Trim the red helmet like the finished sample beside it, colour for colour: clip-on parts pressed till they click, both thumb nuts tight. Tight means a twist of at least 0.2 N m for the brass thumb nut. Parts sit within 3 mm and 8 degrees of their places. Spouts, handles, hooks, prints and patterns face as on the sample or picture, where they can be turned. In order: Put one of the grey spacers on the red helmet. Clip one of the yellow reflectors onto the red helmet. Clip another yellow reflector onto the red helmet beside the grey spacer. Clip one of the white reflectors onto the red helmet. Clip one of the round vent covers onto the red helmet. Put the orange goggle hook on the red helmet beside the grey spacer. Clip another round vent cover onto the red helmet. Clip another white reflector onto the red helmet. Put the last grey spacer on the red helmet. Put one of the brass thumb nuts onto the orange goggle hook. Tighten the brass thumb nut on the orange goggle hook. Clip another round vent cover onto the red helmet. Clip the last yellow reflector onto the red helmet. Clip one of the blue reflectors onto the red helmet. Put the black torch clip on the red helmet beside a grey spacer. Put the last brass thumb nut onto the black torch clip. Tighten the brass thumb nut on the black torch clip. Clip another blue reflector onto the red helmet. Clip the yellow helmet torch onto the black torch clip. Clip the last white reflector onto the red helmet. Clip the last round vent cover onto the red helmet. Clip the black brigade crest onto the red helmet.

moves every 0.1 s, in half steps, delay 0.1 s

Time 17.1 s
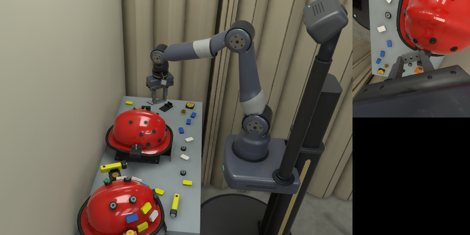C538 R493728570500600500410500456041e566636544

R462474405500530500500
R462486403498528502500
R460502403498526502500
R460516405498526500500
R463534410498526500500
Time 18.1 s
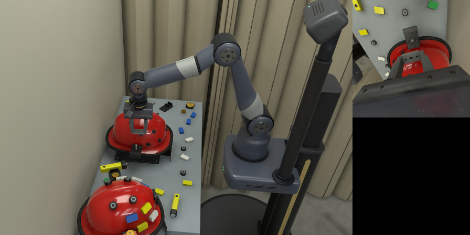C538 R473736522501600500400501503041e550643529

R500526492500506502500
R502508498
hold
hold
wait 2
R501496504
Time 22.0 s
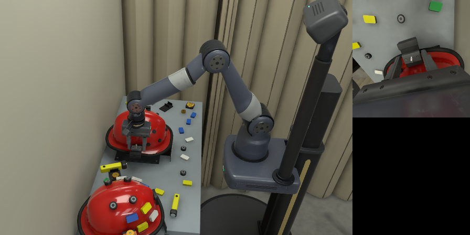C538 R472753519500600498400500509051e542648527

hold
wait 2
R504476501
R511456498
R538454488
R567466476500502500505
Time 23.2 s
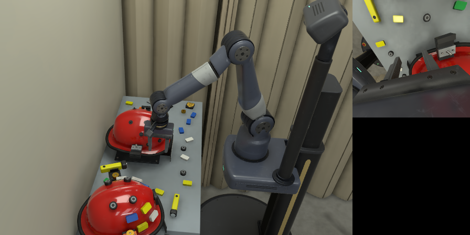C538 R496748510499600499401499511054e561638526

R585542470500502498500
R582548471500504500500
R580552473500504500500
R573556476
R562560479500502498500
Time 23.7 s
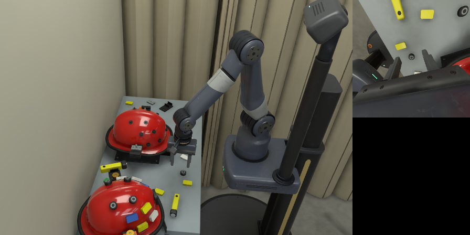C538 R519761502500600500401500514054e567635522

R542554487
R524544493
R511526498
hold
hold
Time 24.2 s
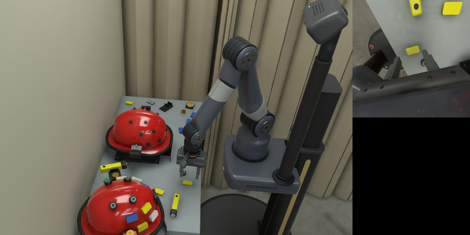C538 R527772499500600500401500515054e561639516

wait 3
R500498502
hold
R500500502
hold
hold
R500518502
R498536502
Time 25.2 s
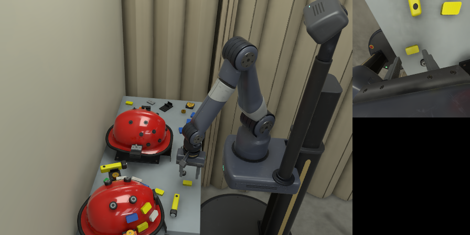C538 R526774499500600500401500515054e560639516

R496540501
R496536501
R500528502
R500520502500500500460
R500510502500500502460
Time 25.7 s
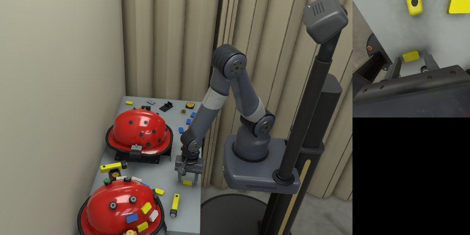C538 R525782499500600500401501515054e552644512

R500506502500500500460
R502502500500500500460
R502500500500500500462
hold
hold
hold
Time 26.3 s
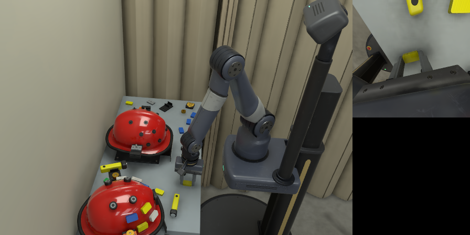C538 R525783499500600500401500515037e551645511

hold
R499480504504498501500
R494460507508494502500
R486448515516488504500
R478446526523484505500
R471448530527480506500
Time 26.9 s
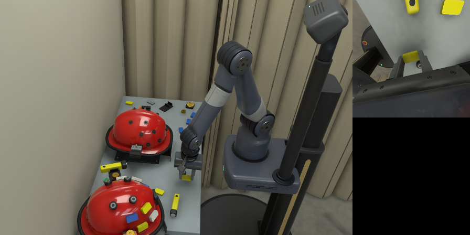C538 R523775501498600509400497509037e557641513

R468450532529480507500
R470454532531480507500
R471456530531478507500
R469458530529478507500
R468458532529480507500
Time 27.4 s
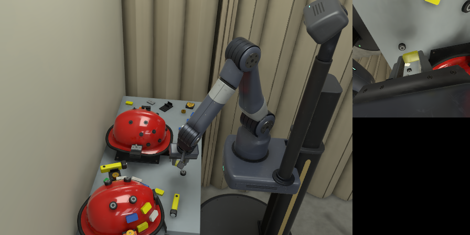C538 R515762510488593534401492487037e563638514

R468458532529480507500
R469458530529480507500
R466458531531478507500
R466458531529478507500
R466458533529478507500
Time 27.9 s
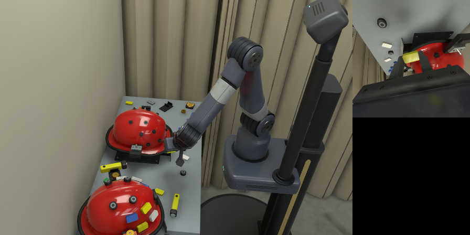C538 R505751518474580555406492466037e565638514

R463458535529480507500
R461458536529480507500
R461462536527482506500
R468472534521484505500
R475484527515488505500
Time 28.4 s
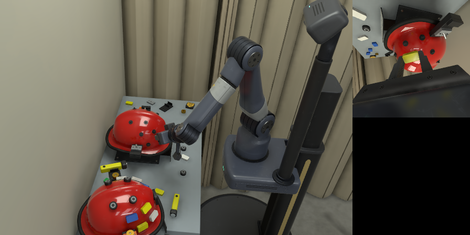C538 R495740527459562567414498449037e565637515

R486492515509494504500
R496498507504498501500
R500498502
hold
R502500502
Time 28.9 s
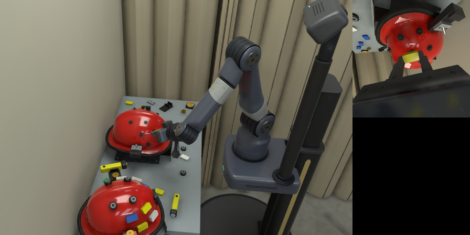C538 R492738529455557569417500445037e564638515

R496504509
R491506514
R490506516
R493504515
R493504513
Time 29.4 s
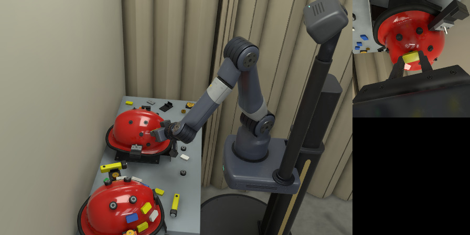C538 R491740532455557569417500445037e562638515

R494506509
R496508509
R495508511
hold
hold
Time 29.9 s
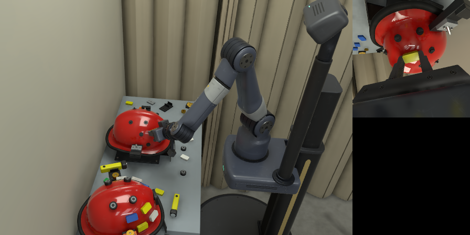C538 R489741534455557568417500445037e560639516

hold
R496504507
R493508513
R490512518
R489516522500500498500
R489516520
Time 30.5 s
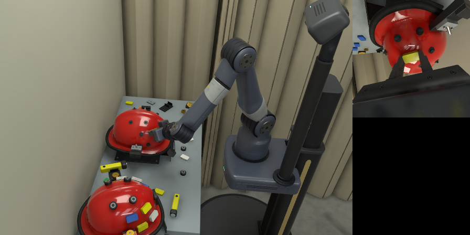C538 R489741534455557569417500445037e559639516

R490514518
R495510511
R499504506
R502500500
R504496499
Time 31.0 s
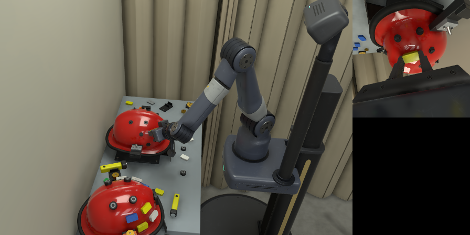C538 R489741534455557569416500445037e560639516

R504496499
hold
hold
R502496500500500500510
R502498500500500500506
hold
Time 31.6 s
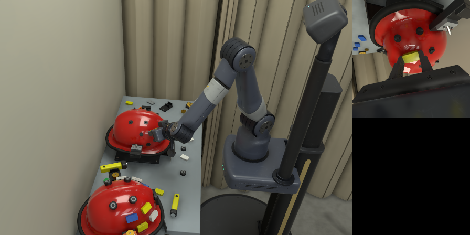C538 R489741534455557569416500445042e560639516

hold
hold
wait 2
R510492484498498498500
R518488465495494495500
R521502445488488489500
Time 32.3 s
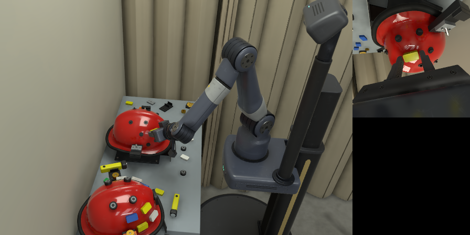C538 R490740532455558568417501444043e561639515

R519522435483484484495
R515534432482482480500
R513540431480480479500
R510540437480478479500
R510540439480478479500
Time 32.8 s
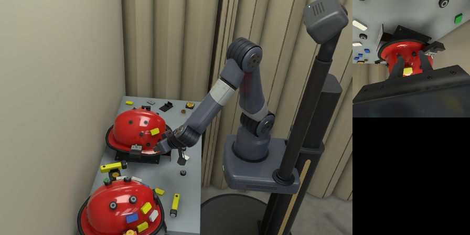C538 R494748514457575550428504431038e565638513

R511542441480480479500
R511544441481480477500
R511544441481478477500
R509546441480478479500
R509548443480480481500
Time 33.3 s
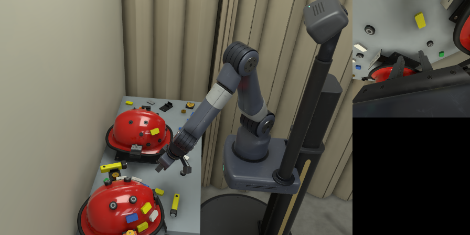C538 R497760497466590528444505417038e561640510

R508548446482482481500
R505544458485486484500
R504536472489490487500
R501520488493494494500
R500506498
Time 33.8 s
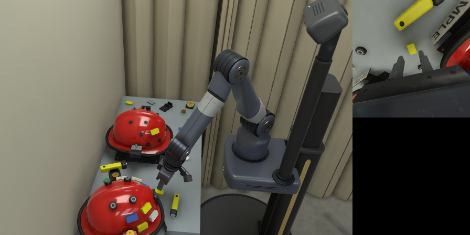C538 R498771486477597512456500410038e554645505

hold
hold
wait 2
R497516503
R490534506500498498500
R488540508
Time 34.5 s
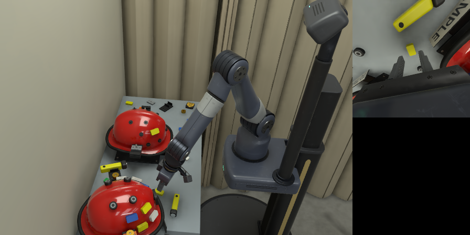C538 R498774486477597511456500410038e550648504

R490534506
R493526505
R495518505500500502462
R499510504
R500504502
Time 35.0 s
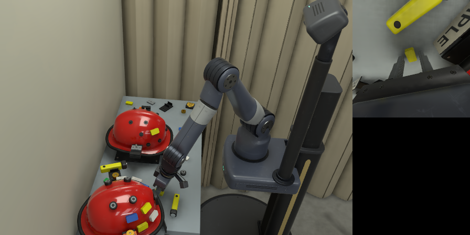C538 R495782487477597511457500410037e545652502

hold
hold
R502500502
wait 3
R502484502502498498500
R501470504509496498500
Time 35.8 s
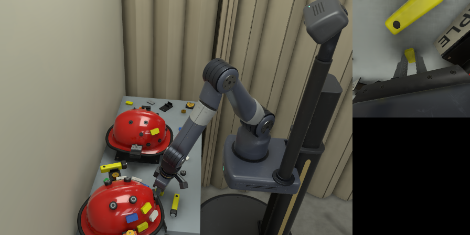C538 R495782487477597511457500410021e545652502

R500464510517492498500
R498470518527490498500
R495474521531488497500
R495474523533488497500
R494474525533488497500
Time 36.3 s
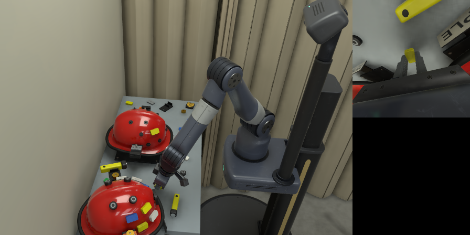C538 R495775490478594527464518408021e548650501

R494476525533488497500
R494478525533488497500
R495480523534486495500
R495480523534486495500
R494480525533488497500
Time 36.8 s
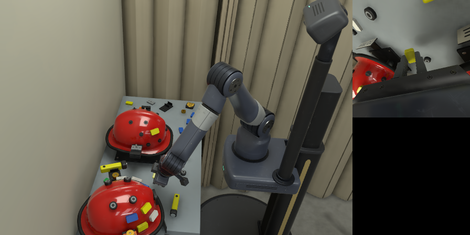C538 R493768496476582552476547415021e548653496

R492478525533488497500
R492480525533488497500
R492480525533488497500
R494480525533486497500
R492480525533486497500
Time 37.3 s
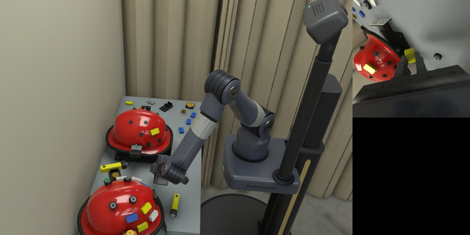C538 R490763502471563572487572432021e546657491

R492480525533488497500
R492480525534488495500
R492480525531488497500
R492480527533488497500
R490480526533486497500
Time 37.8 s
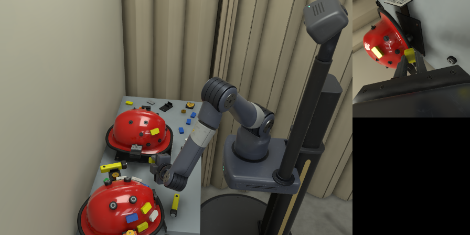C538 R488757509462537585497591459021e543663487

R491482529531488497500
R492484527530488496500
R493488523525490497500
R496492518519494498500
R498496510
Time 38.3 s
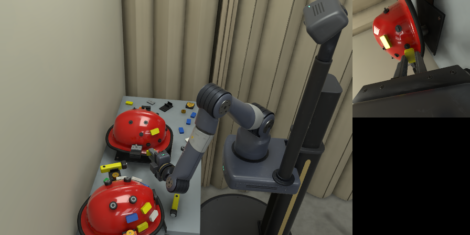C538 R485754515454516588503599483021e540667486

R501498504504498501500
R502498502
R502500502500500500500
R501500504
R496500516
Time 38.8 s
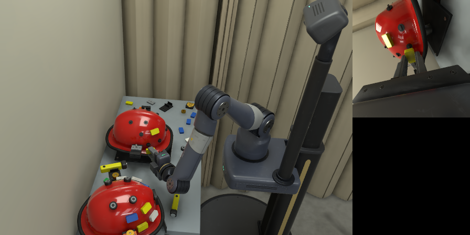C538 R485753516453512587503599488021e539668486

R494498527
R495500532
R496500528
R497500522500502500500
R498500516
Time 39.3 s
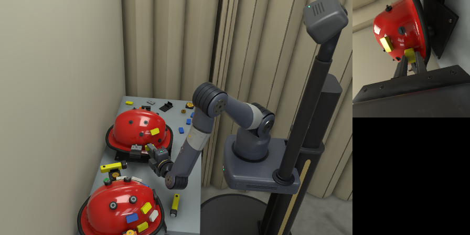C538 R484753522453512588503599488021e537668489

R499502514
R499502514
R500500510
hold
hold
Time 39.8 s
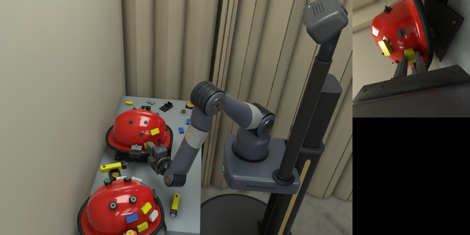C538 R483754525454512588503599488021e535668491

hold
R500500510
R498502518
R497502524
R493504529
R493504529
hold
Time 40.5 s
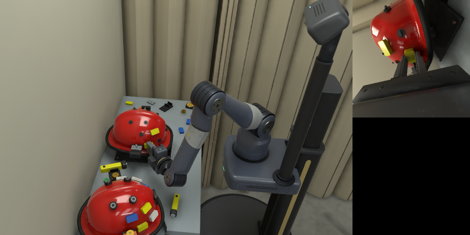C538 R483754525453512587503599488021e535668491

R498502516
R501500506
R502500500
R502500498
R502498498
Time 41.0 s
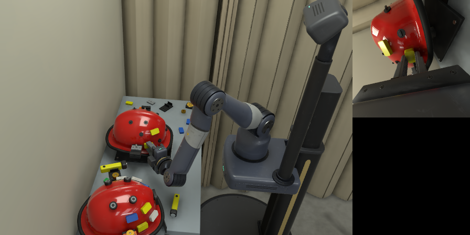C538 R483754525454512588503599488021e535668491

hold
hold
R502500500500500500510
R502500502500500500506
hold
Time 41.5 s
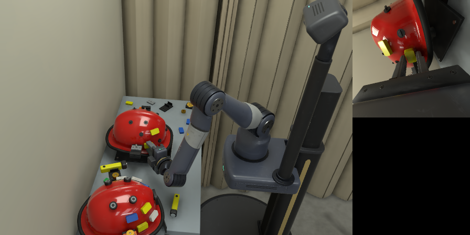C538 R483754525453512588502599488028e535668491

hold
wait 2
R515494487497500497500
R530488476491502494500
R552482489482504488500
R569480512473504482511
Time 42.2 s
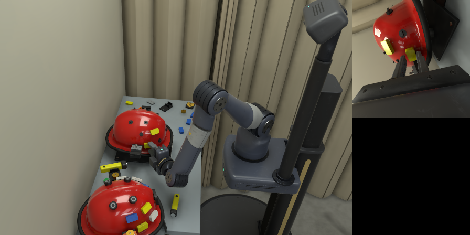C538 R487753522455517588506598484027e541662491

R576482525470504479500
R572486527470506479500
R569488530470506479500
R566492533470506479500
R563494537468506476500
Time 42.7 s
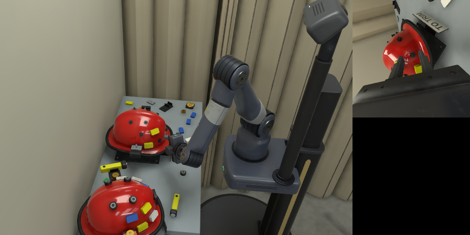C538 R504749528463545581521589460038e555646502

R559498538468506476500
R556500541470506479500
R554504543470506479500
R547510546470506479500
R542514549470506477500
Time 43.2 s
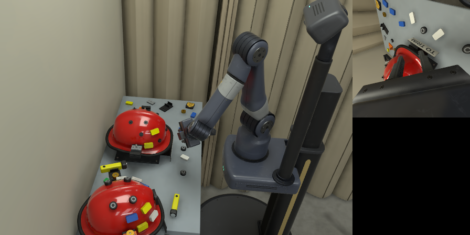C538 R520749538480573566535568436038e571634520

R536518549470504479500
R532522550470504479500
R525526551472504479500
R518530549474504480500
R507536549476504480500
